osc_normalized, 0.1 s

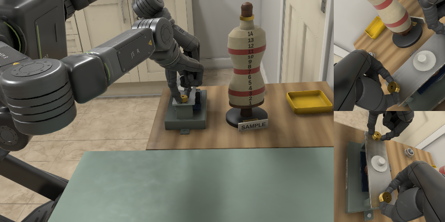R 472 -87 97, 0 0 -100, 54 84 0, 7, tips 15 31 124, 15 64 125, 7 44 67, -10 41 59, -21 39 54. L 475 70 98, 0 0 -100, -97 23 0, 8, tips 14 -30 124, 15 -62 125, 7 -44 68, -10 -40 60, -21 -40 55. Base. Camera 560 -923 518, -14 87 -48, 99 10 -10

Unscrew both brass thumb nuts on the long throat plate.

[0.000, 0.000, 0.000, -0.002, 0.002, 0.256, 1.00, 0.000, 0.000, 0.000, 0.000, 0.000, 0.000, 0.000, 0.000, 0.000, 0.000, 0.000, 0.000, -0.002, 0.005, -0.007, -0.003, -0.003, 0.004, 0.000, 0.002, 0.256, 1.00, 0.000, 0.000, 0.000, 0.000, 0.000, 0.000, 0.000, 0.000, -0.009, 0.000, -0.003, -0.008, 0.000, 0.000, 0.000, 0.000, 0.000, 0.000]
